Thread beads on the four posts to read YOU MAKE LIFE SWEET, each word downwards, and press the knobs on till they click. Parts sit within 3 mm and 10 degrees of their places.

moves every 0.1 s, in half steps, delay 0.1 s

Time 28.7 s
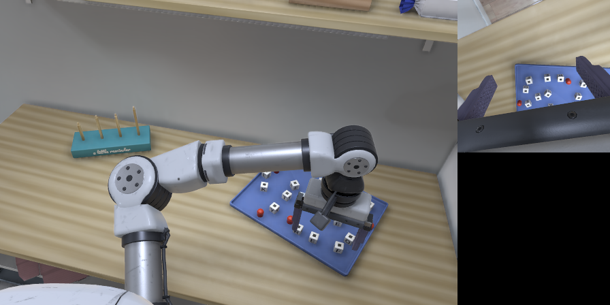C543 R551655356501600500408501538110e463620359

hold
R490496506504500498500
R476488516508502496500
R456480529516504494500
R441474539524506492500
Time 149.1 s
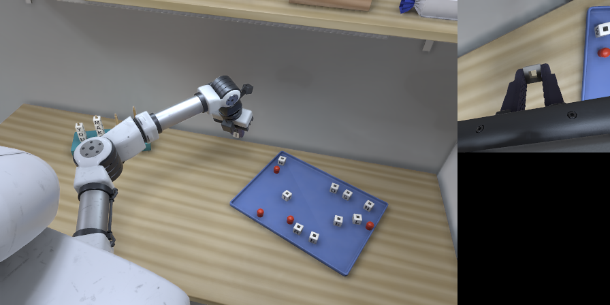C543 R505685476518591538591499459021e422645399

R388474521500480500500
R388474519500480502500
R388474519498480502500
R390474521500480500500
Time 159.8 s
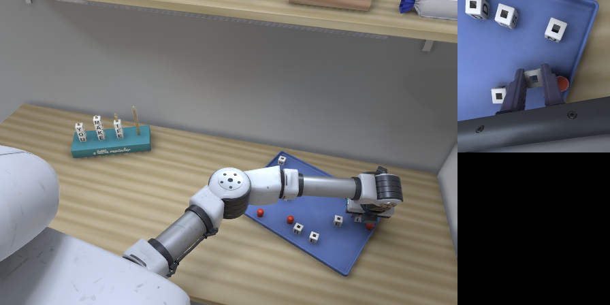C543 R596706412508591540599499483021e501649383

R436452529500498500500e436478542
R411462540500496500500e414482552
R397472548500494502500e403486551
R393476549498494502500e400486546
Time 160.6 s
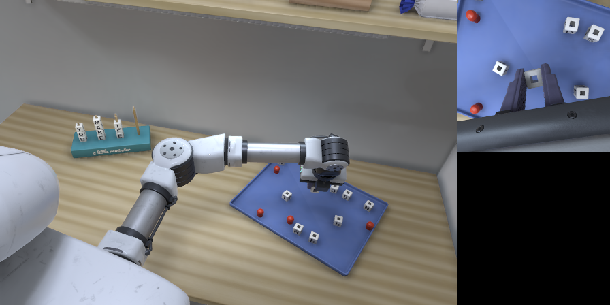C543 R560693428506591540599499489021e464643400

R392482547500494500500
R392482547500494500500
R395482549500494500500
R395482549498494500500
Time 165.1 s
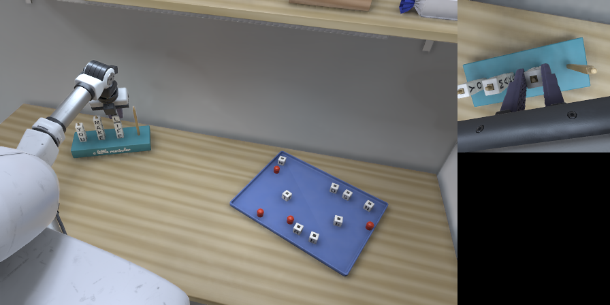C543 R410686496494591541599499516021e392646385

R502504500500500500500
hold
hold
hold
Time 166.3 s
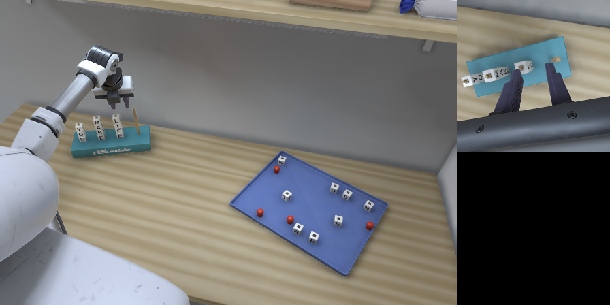C543 R422672490496591542599500510032e392640384

R605518451498522500500
R604524454498522500500
R604528454500522498500
R604530454500522498500
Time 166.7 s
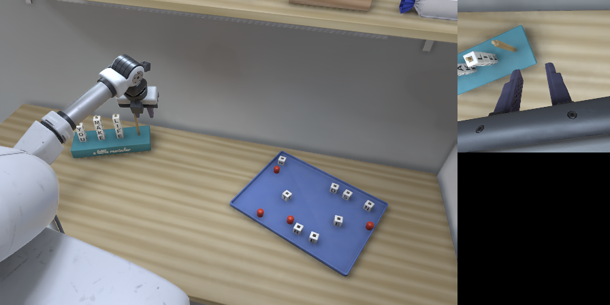C543 R443676481502591541600500495032e391642384

R603530452500522500500
R604528454498524500500
R604528454498524498500e521520517
R604528454500522498500e528522522
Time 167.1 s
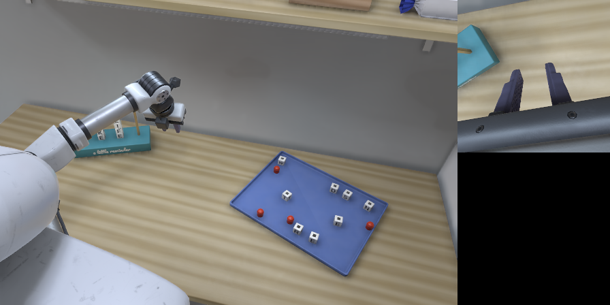C543 R465682471509591540598500479032e395645387

R603530452500522500500
R604528454500522500500
R604530454500522500500
R604530454500522500500
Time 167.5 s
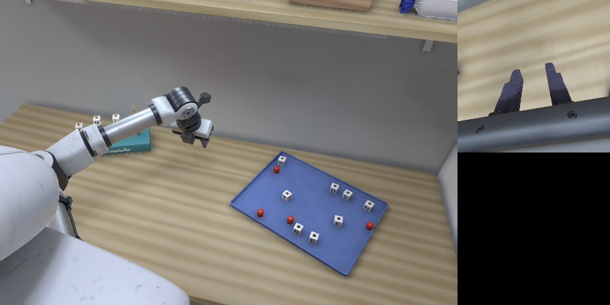C543 R486688461515591538593500464032e402648392

R603528452500522500500
R603526452500522498500
R603528452500522498500
R604530454500522500500
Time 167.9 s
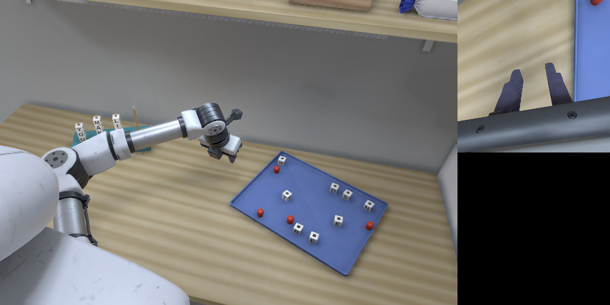C543 R508694450522591535586499449032e413650397

R604530454500522500500
R602528454500522500500
R600526454500522500500
R596526455500520500500
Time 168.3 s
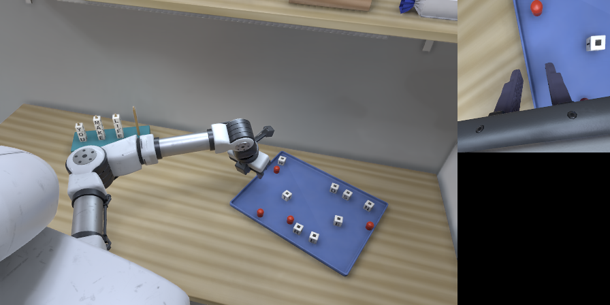C543 R532700439527591531576500435032e428652401

R583524461500516500500
R568518470500514498500
R549512477
R532508484500504500500
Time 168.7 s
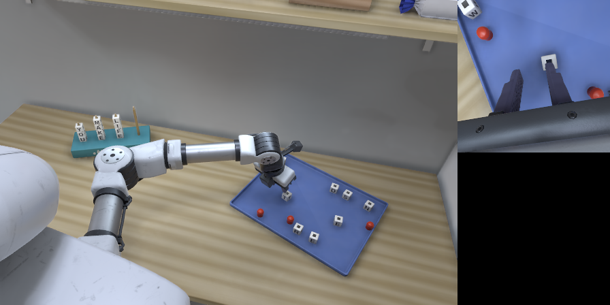C543 R546704433530591528569499428032e439654402

R517504493
hold
hold
hold
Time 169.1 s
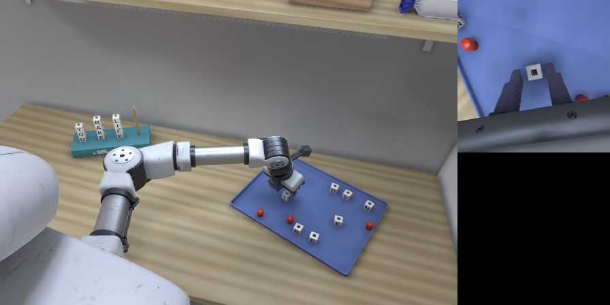C543 R549705432530591528569500427032e441654402

R498510500
R498520500
R498528500
R500528500
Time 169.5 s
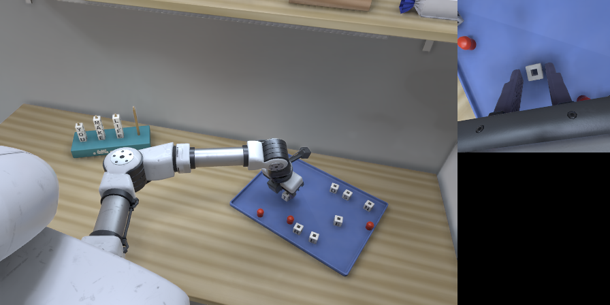C543 R548709432530591528569500427032e441656402

R500524500
R500516500
hold
hold
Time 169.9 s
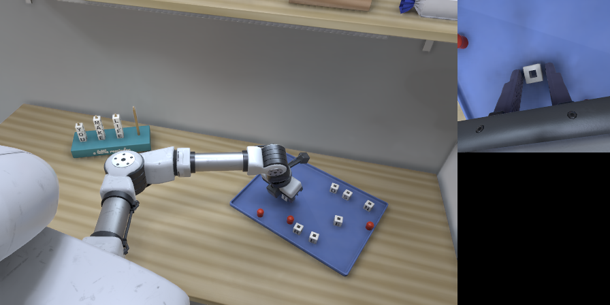C543 R548712432530591528569499427032e441658402

R500500500500500500468
hold
hold
hold
hold
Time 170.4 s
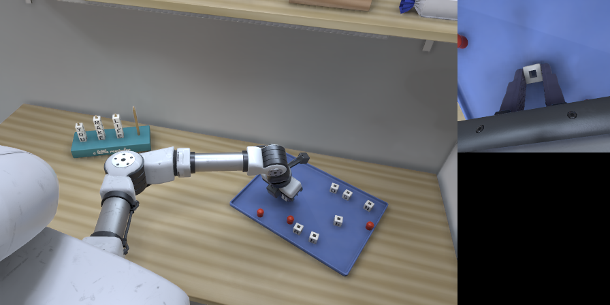C543 R548712432530591528569499427021e441658402

hold
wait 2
R500476500
R500452500
R498432500
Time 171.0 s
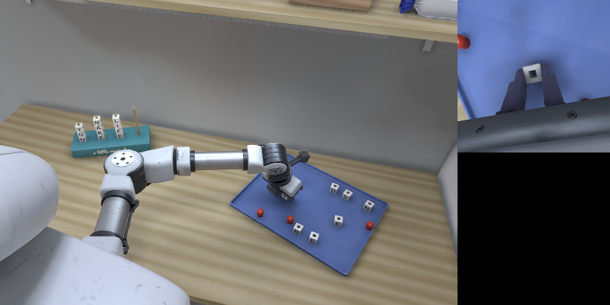C543 R548707432530591528569500427021e441655402

R492428503
R470434515500496500500
R444446530500492500500
R420458542500484500500e438490493
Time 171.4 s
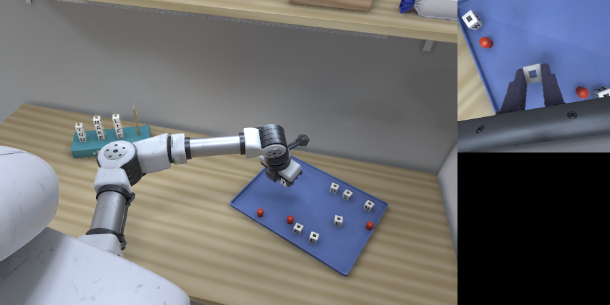C543 R542694435530591529571500429021e436649402

R405470551500478500500e431496490
R400478554500476500500e429494486
R398480554500476500500
R398480554500476500500
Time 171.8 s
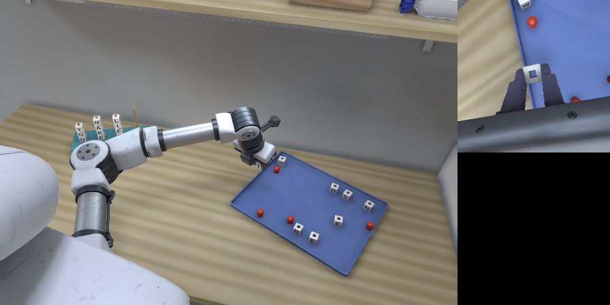C543 R522689446525591533581499442021e422647399

R398480554500474500500
R397482552500474500500
R397482552500476502500
R398482554498476502500
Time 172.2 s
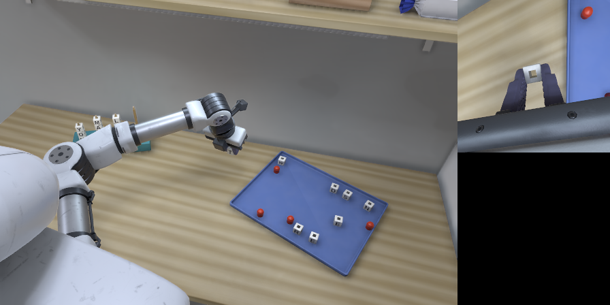C543 R501685457519591537590499457021e410645395

R398480554500476500500
R398480554500476500500
R398480554500476500500
R398480554500476500500
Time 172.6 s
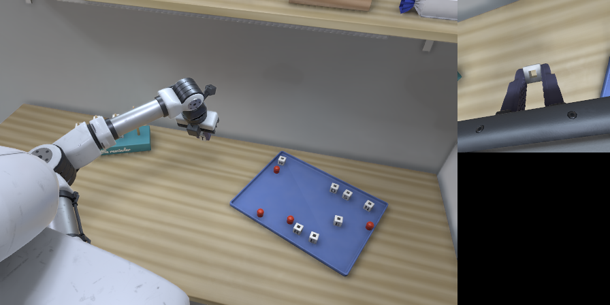C543 R480680468512591539596499473021e402643391

R397482552500476500500
R397482552500476502500
R397482552500474502500
R397480552500474502500
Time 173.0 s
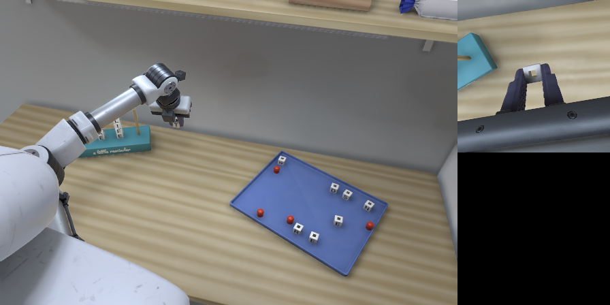C543 R458677480504591541600499491021e398641388

R399480552502476500500
R401482552502476500500
R405482551500478500500
R418484543500482502500
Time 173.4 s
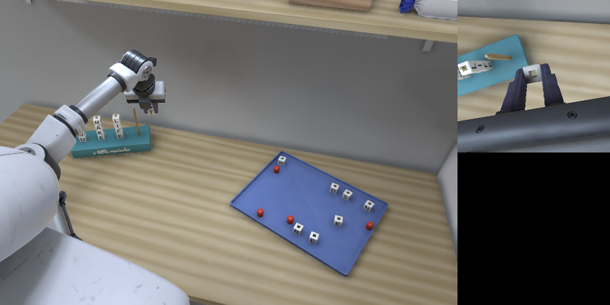C543 R435672492497591540600499509021e398639388

R435486534500486502500
R453492524502490500500
R471494517
R483498509500498500500
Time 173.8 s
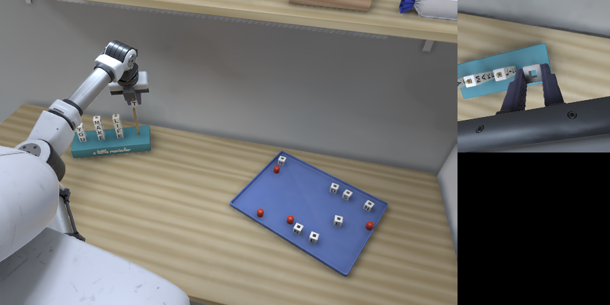C543 R426671496495591541599499515021e400638389

hold
R500500500
hold
R500502500
R500518500
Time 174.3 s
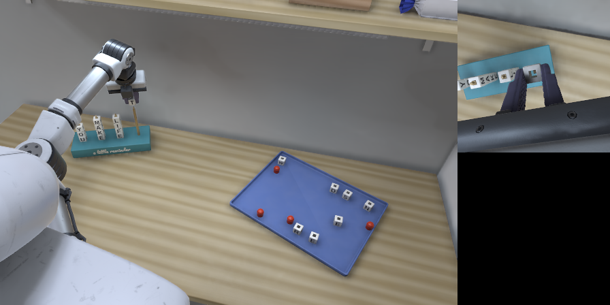C543 R426671497494591541599499515021e401638389

R500532500
R500532500
R500522500
R500512500
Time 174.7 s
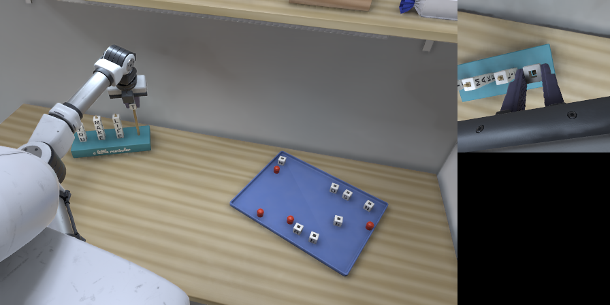C543 R426676497494591540599499515021e400640389

hold
hold
hold
R502518500e498518502
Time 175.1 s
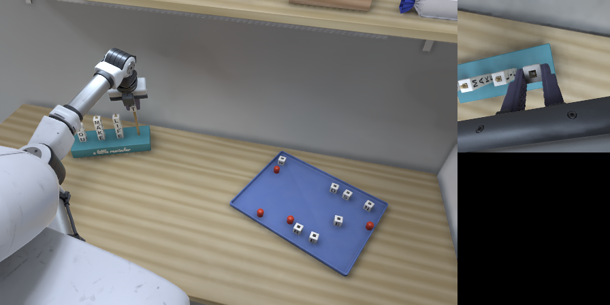C543 R426677497494591541599499515021e399641389

R502542500
R500568500
R500582500
R500586500
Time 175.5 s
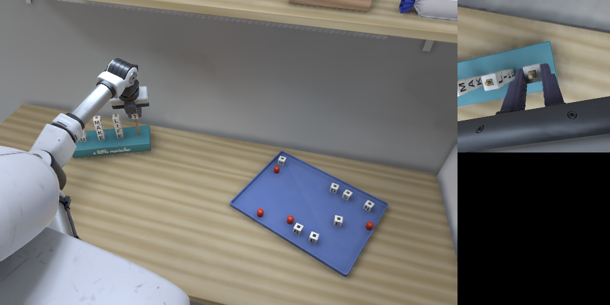C543 R426689497494591540599499515021e398648389

R500580500
R500562500
R500542500502500502511
R500522500
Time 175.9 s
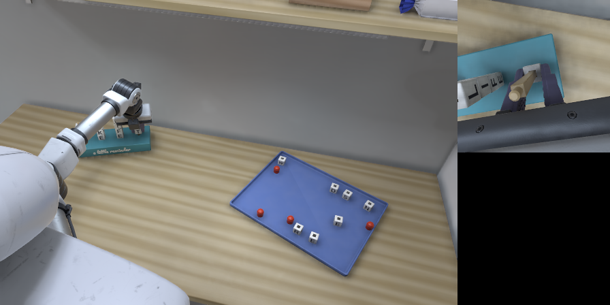C543 R426703497494591541599499515021e397655388

R500508500500500500500
hold
hold
hold
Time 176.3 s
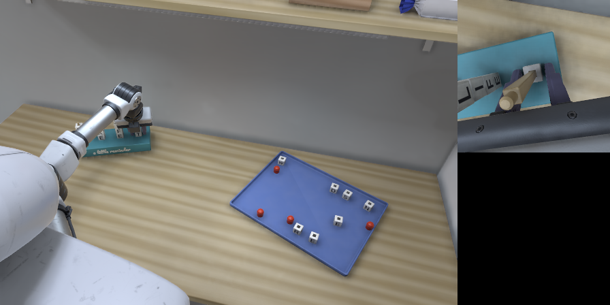C543 R426704497494591541599499515032e397655388

hold
hold
R500476500
R500448500
R500414500
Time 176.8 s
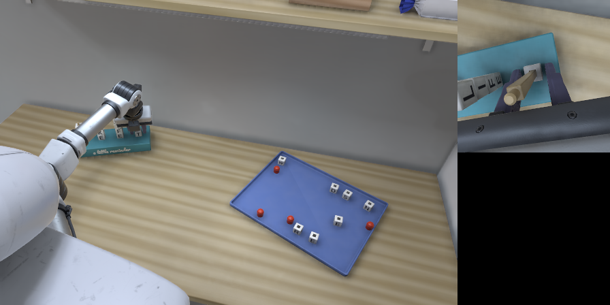C543 R426699497494591541599499516032e397653389

R500398500
R500394500
R502406498
R509426492
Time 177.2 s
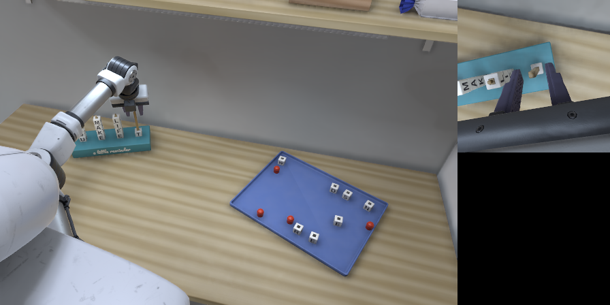C543 R426678496494591541599499515032e399642389

R524448484
R551474465500504500500
R574494447500508500500
R588512434500512500500
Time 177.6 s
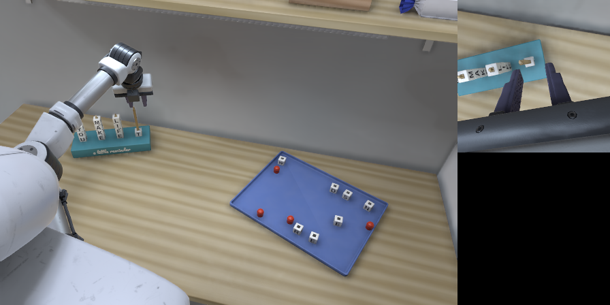C543 R436671489495591541599499513032e397638387

R592522431500512500500
R593526429498512500500
R593526429498512500500
R594526431500514498500e503518506
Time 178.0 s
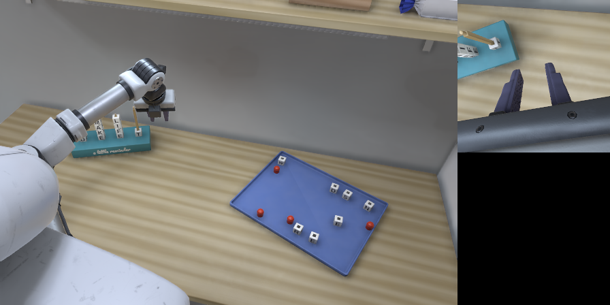C543 R455676475498591541600500504032e395639386

R594528431500514498500
R594528431498512498500
R594526431498512500500
R594524431500512500500
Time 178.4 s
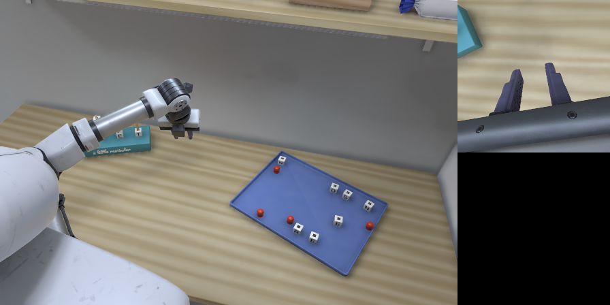C543 R474681460503591541600499495032e397642388

R594524431500512500500
R594526431500512500500
R594526431498514500500
R594526431498514500500
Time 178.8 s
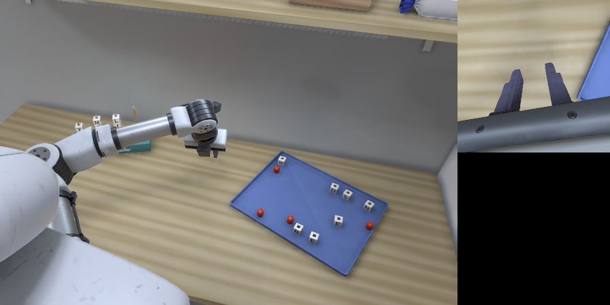C543 R494687446506591541599500486032e405643392

R594524431500512498500
R593526429500512498500
R593526429500514500500
R594526431500514500500
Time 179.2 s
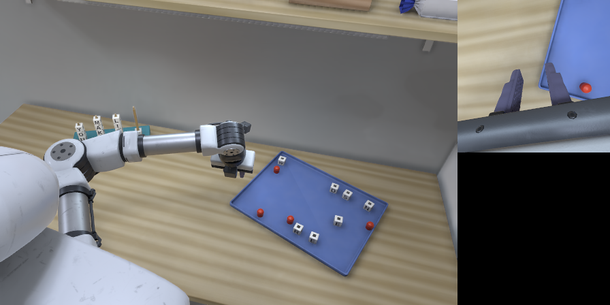C543 R516693429510591540597500475032e417644398

R594526431500512500500
R594526431500512500500
R594524431500512500500
R592524431500514498500
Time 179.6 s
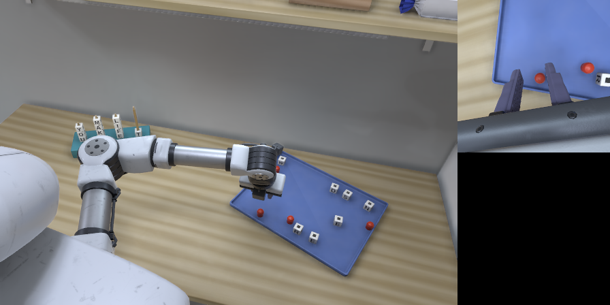C543 R533697416513591539595500468032e435645402

R592524431500514498500
R592524431500512500500
R588524434500512500500
R575522442500510500500
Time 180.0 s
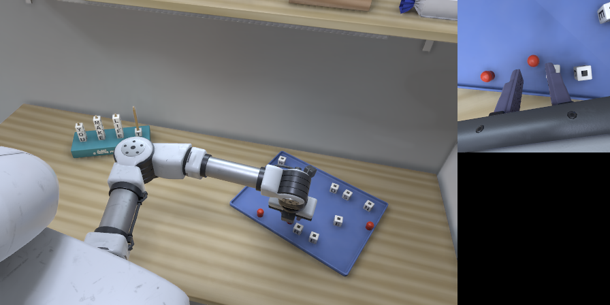C543 R553703400517591537591500459032e454647402

R561518453500508498500
R545512466
R531508478500502500500
R514502489
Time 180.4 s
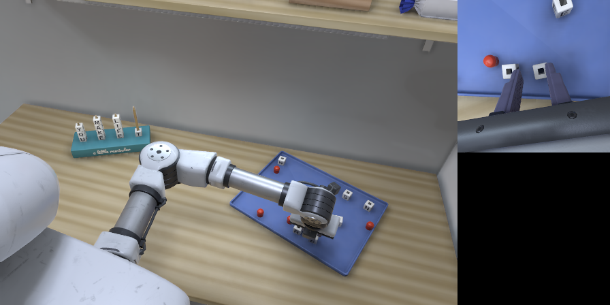C543 R561705394518591537590499456032e464649400

R506500497
hold
R500500500
hold
R498508500
R500518502
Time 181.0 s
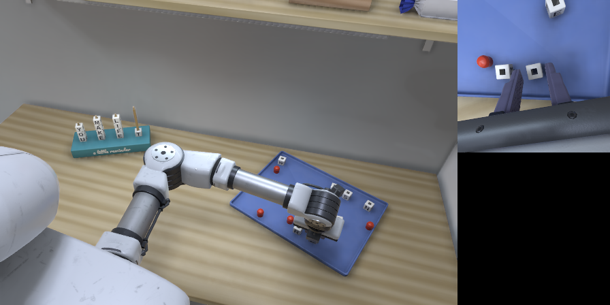C543 R562705394518591537590499456032e465649400

R500528502e498524502
R500530500e500524500
R500524500
R500516500
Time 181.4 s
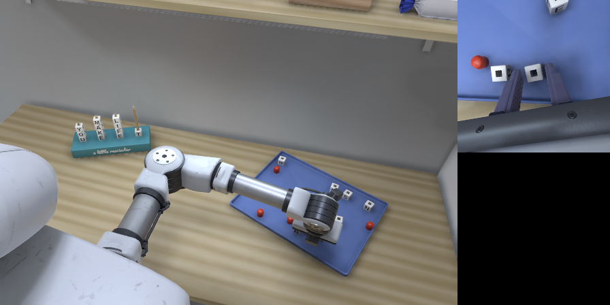C543 R562711394518591537590499456032e465653400

R500506500
hold
hold
R500500500500500500468
hold
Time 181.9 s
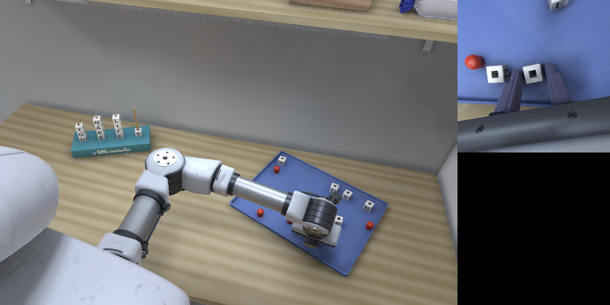C543 R562712394518591537590499456032e465654400

hold
hold
hold
hold
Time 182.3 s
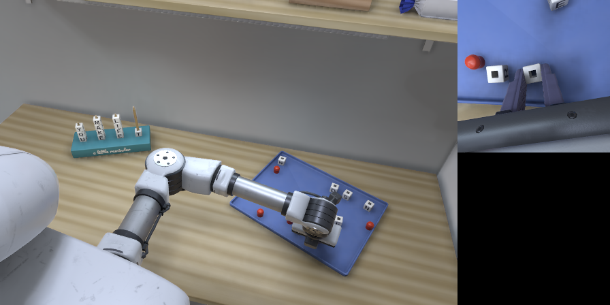C543 R562712394518591537590499456021e465654400

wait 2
R500478500
R500454500
R498436502
R491434508
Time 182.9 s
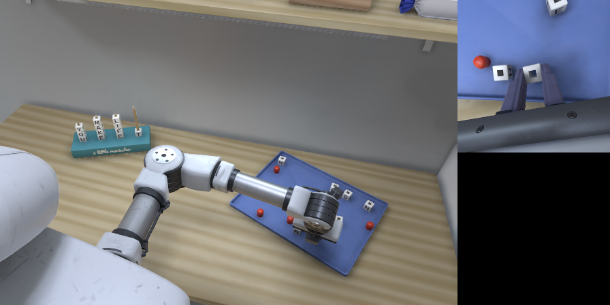C543 R562704394519591537590499456021e465650400

R470440524498498500500
R446450540500496500500
R424464556500492500500
R416474563500488500500
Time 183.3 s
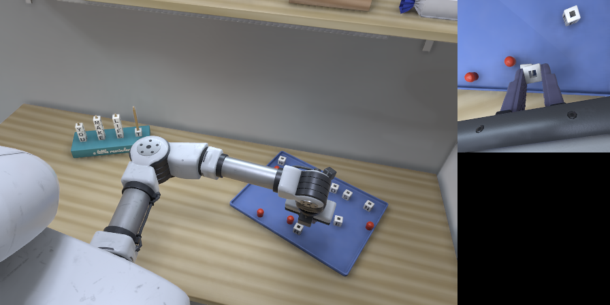C543 R552694402518591537591499459021e454644402

R410480566500488500500
R410484566500488500500
R410484568500488500500
R410484568500488500500
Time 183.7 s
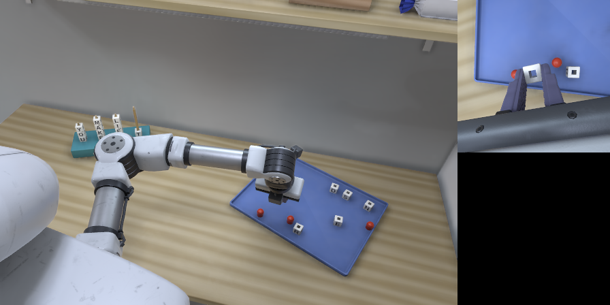C543 R534690416515591538594499467021e435643401

R410484566500488502500
R410484566500488502500
R410484568500486500500
R410484568500486500500
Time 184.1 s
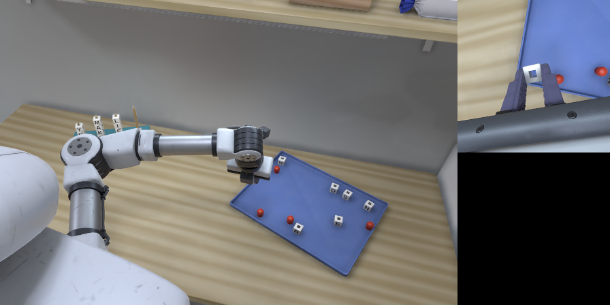C543 R515687430511591540597499475021e419642398

R410484566500488500500
R410484566500488500500e443504477
R410484566500488500500e447504477
R410484566500488502500e454502478
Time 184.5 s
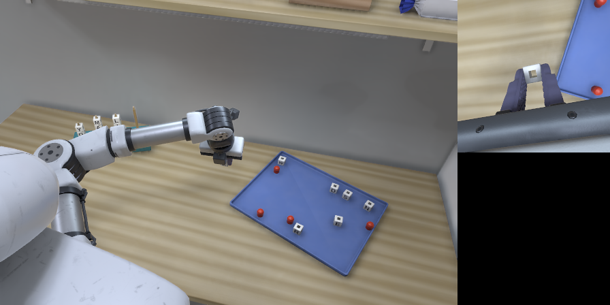C543 R496683444508591540599499484021e406643393

R410484566500488502500
R410484566500488500500
R410484568502488500500
R410484568502488500500
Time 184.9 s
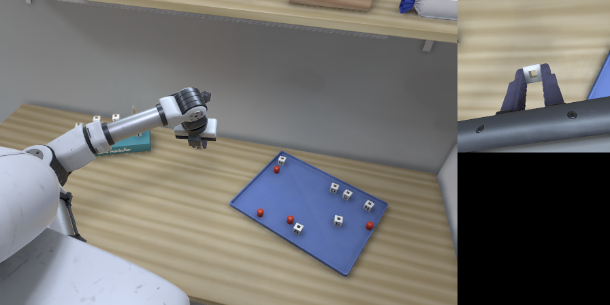C543 R477680458504591541600499493021e398642389

R412484566500488500500
R410484566500488500500
R410484566502488502500
R410484566502488502500
